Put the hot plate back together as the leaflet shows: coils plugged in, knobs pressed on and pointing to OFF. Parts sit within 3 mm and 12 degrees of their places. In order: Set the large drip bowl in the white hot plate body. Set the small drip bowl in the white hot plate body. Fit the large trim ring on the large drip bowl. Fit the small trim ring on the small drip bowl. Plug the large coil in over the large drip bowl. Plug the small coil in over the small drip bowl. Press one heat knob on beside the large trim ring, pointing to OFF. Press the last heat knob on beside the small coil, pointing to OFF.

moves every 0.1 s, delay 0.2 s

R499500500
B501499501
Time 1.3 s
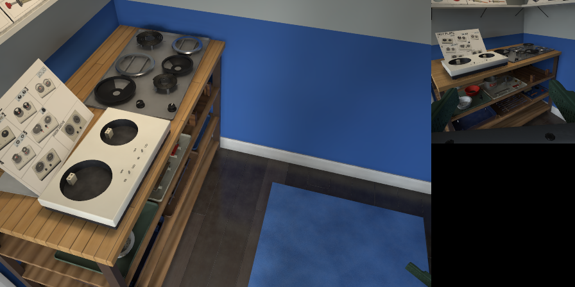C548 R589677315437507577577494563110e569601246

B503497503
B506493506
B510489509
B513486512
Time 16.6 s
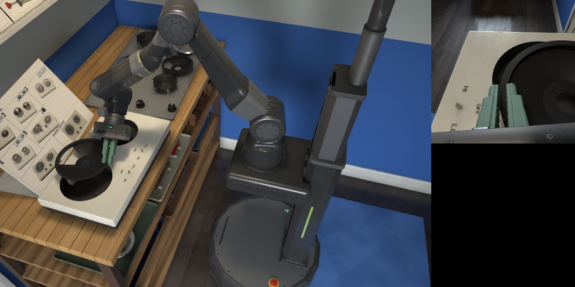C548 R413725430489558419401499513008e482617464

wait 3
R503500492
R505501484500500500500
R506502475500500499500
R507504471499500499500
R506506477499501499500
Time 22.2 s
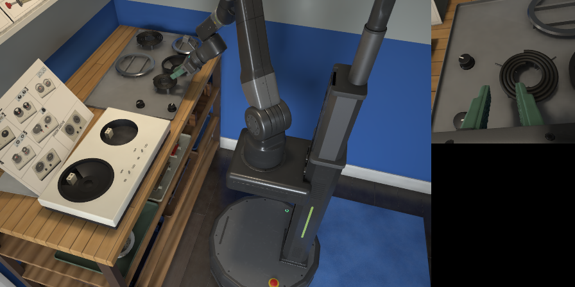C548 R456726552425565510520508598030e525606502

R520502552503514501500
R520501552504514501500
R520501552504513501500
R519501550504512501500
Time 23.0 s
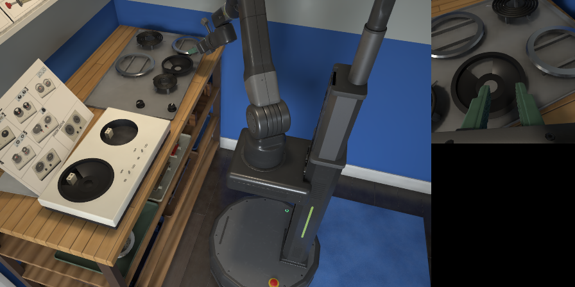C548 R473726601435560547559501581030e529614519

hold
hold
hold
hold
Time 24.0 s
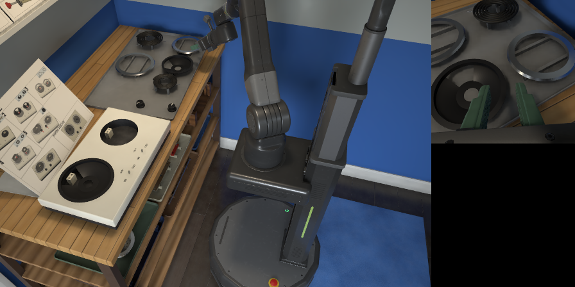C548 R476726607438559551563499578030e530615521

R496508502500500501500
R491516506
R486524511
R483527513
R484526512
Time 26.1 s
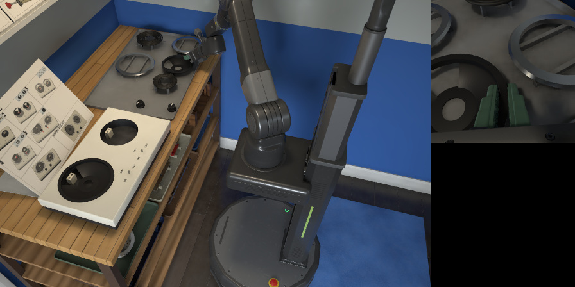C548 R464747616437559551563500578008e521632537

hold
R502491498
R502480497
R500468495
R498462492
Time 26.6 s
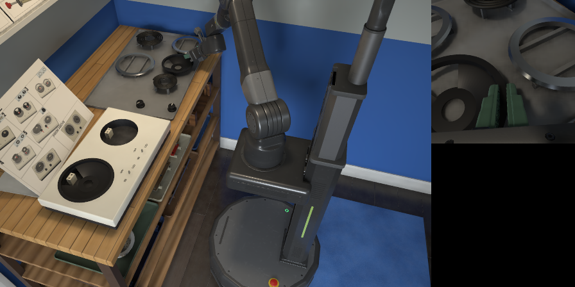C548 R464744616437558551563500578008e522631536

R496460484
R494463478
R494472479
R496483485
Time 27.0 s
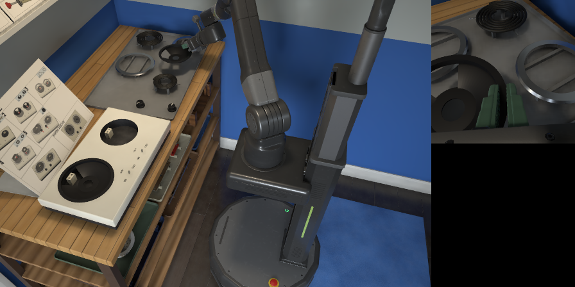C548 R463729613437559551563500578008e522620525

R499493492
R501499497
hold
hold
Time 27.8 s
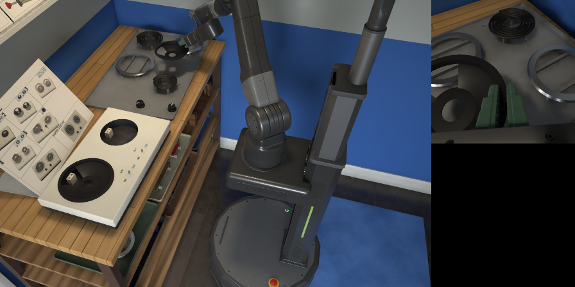C548 R460720604438559552564501577008e523613515

R493496451497506500500
R494497449498505500500
R494498449498505500500
R493499449498504500500
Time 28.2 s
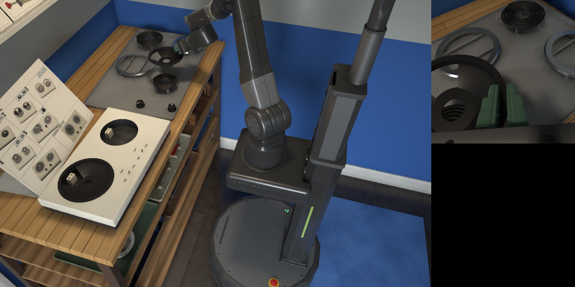C548 R457717585443561555571503571008e522607503

R492500450499503501500
R493501451499503501500
R493502450499502501500
R492503449499501501500
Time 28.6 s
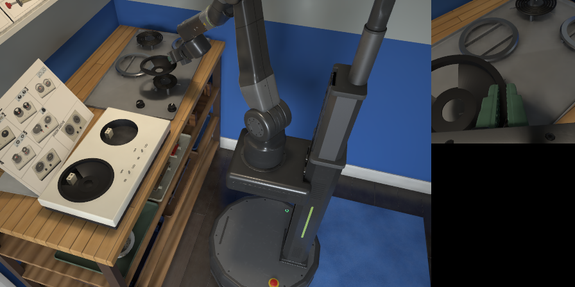C548 R453715564446562557575505566008e523601488

R492504449
R491504449
R491505450
R491506450500499500500
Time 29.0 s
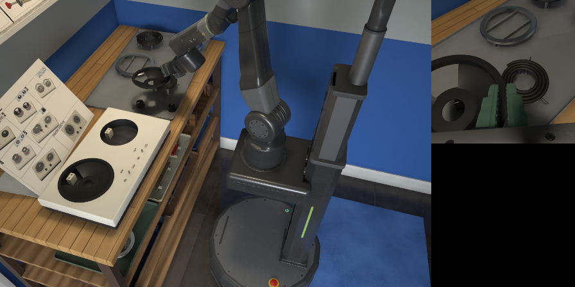C548 R449715541447562558576506564008e525598477

R490507450500497500500
R490508450500497500500
R491509450500497500500
R491510450501497500500
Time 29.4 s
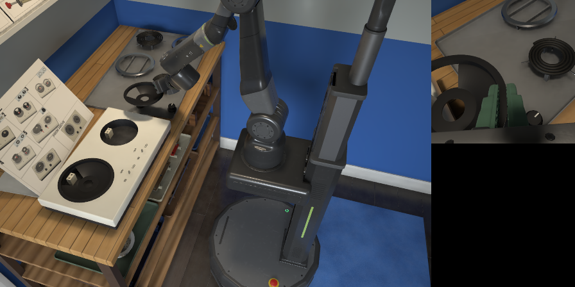C548 R444717519445561557575505566008e524597469

R490510450501496499500
R490510451502496499500
R491511453502497500500
R491511456502497501500
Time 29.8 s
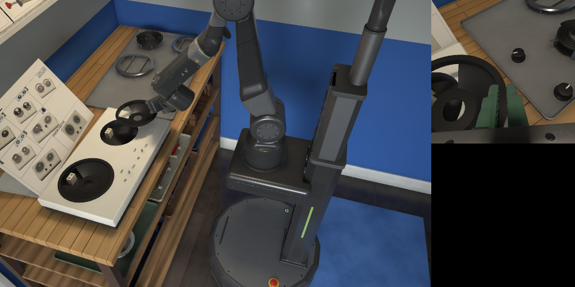C548 R439721497444561556572503570008e518599462

R493508466502497501500
R496505478
R499503489
hold
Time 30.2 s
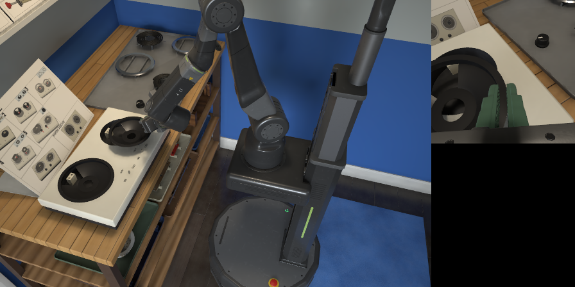C548 R436724480441559556569500572008e510601453

hold
hold
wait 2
R502500501
hold
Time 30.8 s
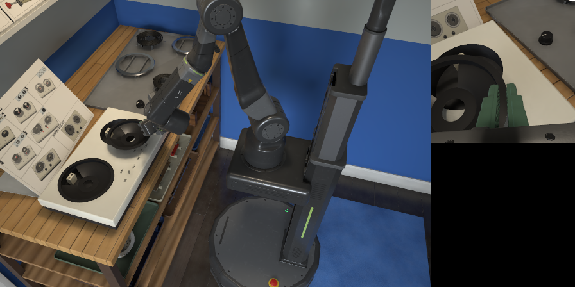C548 R435725478441559555569501573008e509602452

R502501501
hold
hold
R496501506501500500500
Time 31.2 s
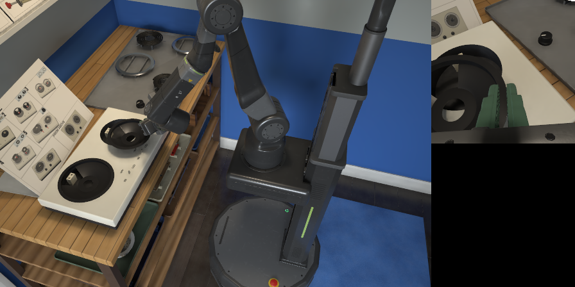C548 R436725479441559555569501573008e509602452

R488502513
R480503520501500499500
R476504524502500499500
R480506521502500499500
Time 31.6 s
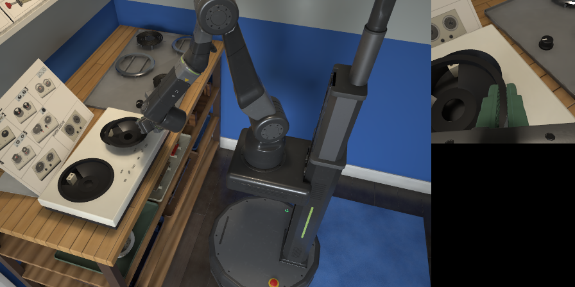C548 R431725483441558556569499573008e507603453

R486508515
R493509508
R498511503
R500511501
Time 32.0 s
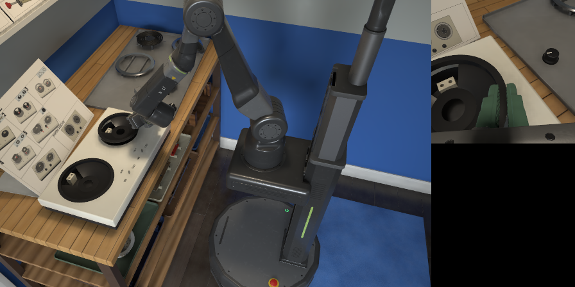C548 R423728491442558557569497573008e499606457

R501510500
R501508499500500500500
R501506499
hold
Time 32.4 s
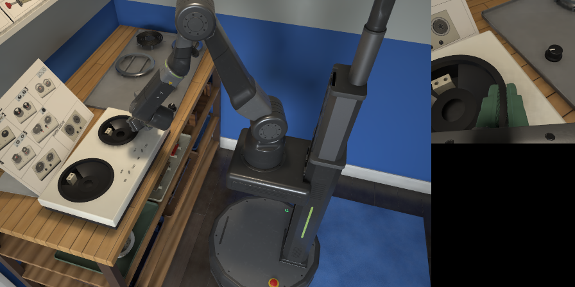C548 R422733491442558557569497573008e494609457

hold
R502501499500500500516
hold
hold
hold
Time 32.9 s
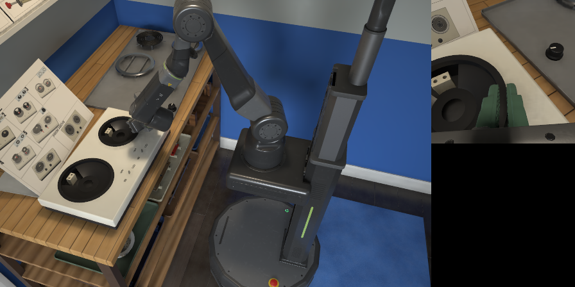C548 R422734491443558558569496573008e492610456

hold
hold
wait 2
R502492500
R503482499500500500512
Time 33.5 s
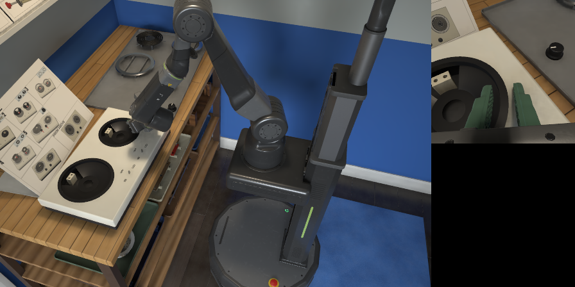C548 R422734491443558558569496573024e493610456

R504475503500499501500
R503475510
R501485526498498500500
R498497540496495499500
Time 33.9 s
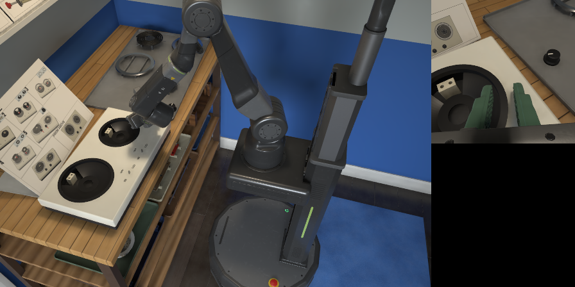C548 R423727491442558557568497573024e500606458

R498503548496494499500
R498505549496494499500
R499506548496494499500
R500507548497493499500
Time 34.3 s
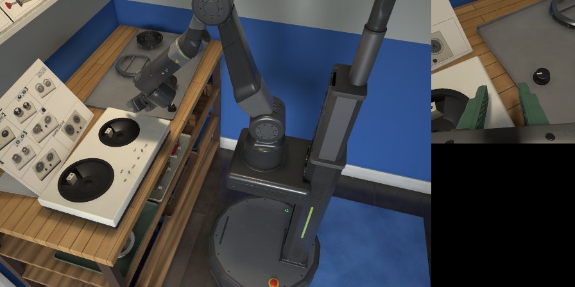C548 R421723507439561551564499577036e506603467

R500507548498492500500
R499507547498491501500
R499506547498490502500
R499505548499490502500
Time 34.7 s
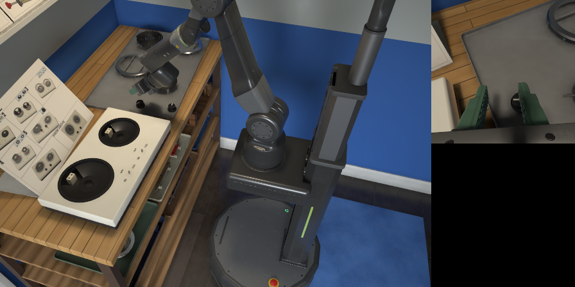C548 R420725529435565541555502584036e505605480

R498504548501489503500
R496504546501488503500
R497503547502487503500
R497503546503486503500
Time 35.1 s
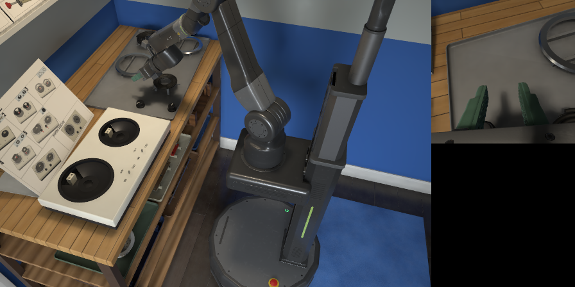C548 R417726551428563529541505591036e504610495

R497503544503486503500
R497503540503487503500
R499502530503490502500
R500501519503493501500
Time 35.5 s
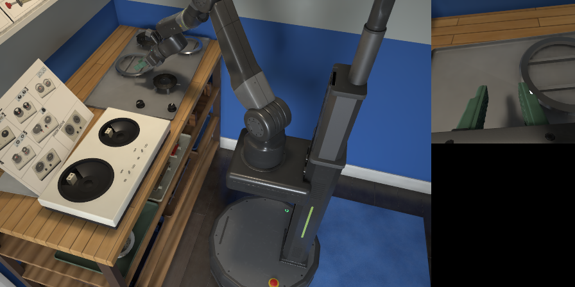C548 R415727572421559514520503598036e503620512

R500500508
hold
R501500498
hold
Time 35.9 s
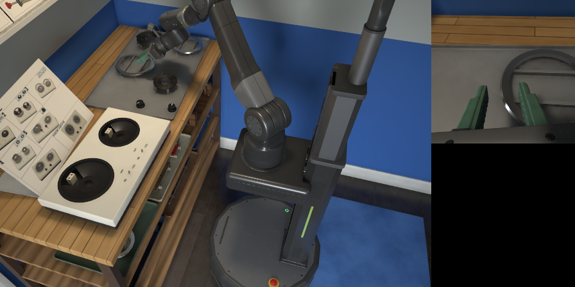C548 R414727582418557507509500600036e502625520

hold
hold
R501500498
R501500497
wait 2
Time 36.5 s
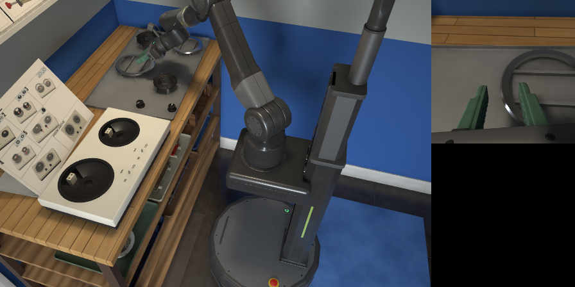C548 R414727582418557508509500600036e502625520

hold
R495507499
R488515500
R481523500
R478527501
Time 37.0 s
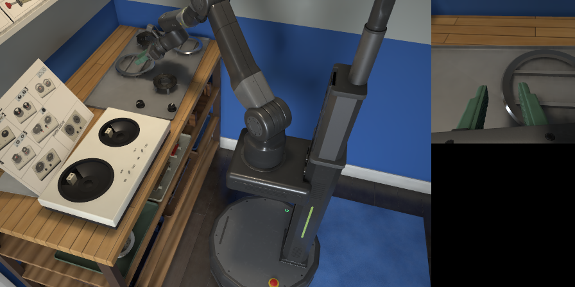C548 R412729581419557508509500600036e501626520

R480526501
R484522500
R491517499
R495513499
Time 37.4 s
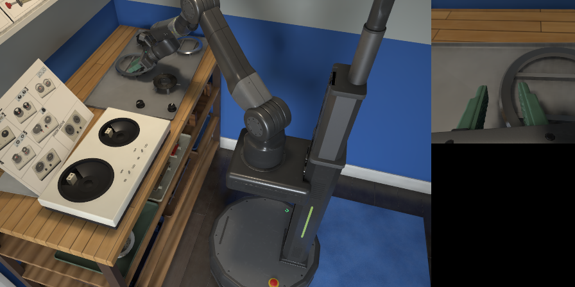C548 R402740582419558507509500600036e493635524

R497512499
R498511499
R500506499
hold
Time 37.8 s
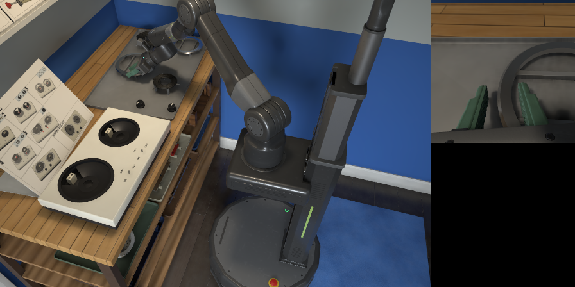C548 R400746583419557508509500600036e490640526

hold
hold
R501501498500500500464
hold
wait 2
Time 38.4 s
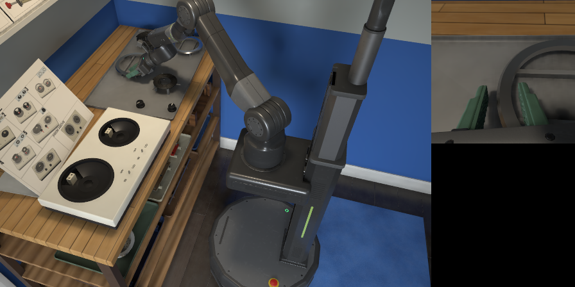C548 R399748583419557508510500600036e489642527

hold
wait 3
R502491499
R502481498
R501471496
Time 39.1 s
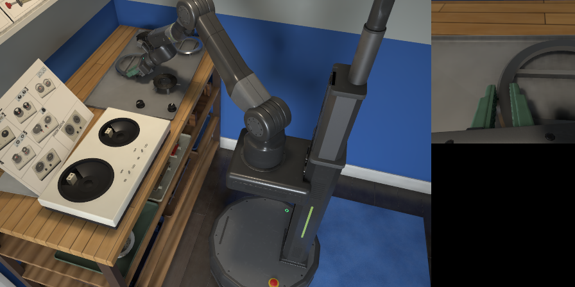C548 R399748583418557508510500600016e489642527

R500465492
R501465484
R501469477
R500477479
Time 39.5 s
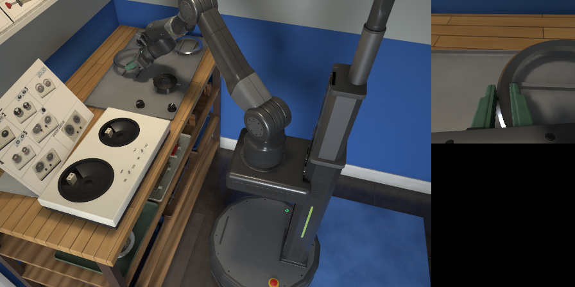C548 R399736581418557508510500600016e492634522

R500486484
R501494491
hold
hold
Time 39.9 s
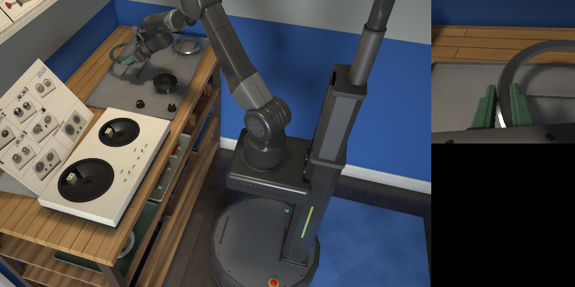C548 R399725573419558508510500600016e495626514

R501501499
R501501497
R501500489
R501500478500502500500
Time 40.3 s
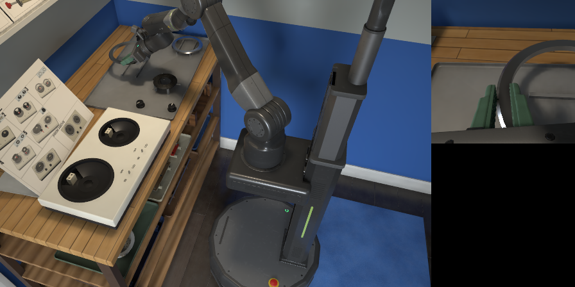C548 R399725573419557507509500600016e495625513

R500500465499503499500
R500500454498504499500
R500500449498504499500
R500500448498504498500
